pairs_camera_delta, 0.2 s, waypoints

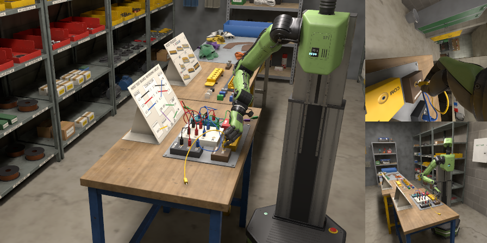R 184 91 1828, -62 77 17, 21 37 -91, 0, tips 16 39 124, 16 61 125, 7 45 63, -10 43 56. Base. Camera 1676, 1 -92 -40

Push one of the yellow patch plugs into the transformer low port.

position x=-1 y=+4 z=+2 rotation rx=+0.1 ry=+0.1 rz=+0.0 grip=+1 thumb thumb_x=+3 thumb_y=+28 thumb_z=-14 index index_x=+6 index_y=-31 index_z=-15 middle middle_x=+0 middle_y=+0 middle_z=+0 ring ring_x=+0 ring_y=-1 ring_z=+1 | base forward=-1 left=+0 turn_left=+0.0
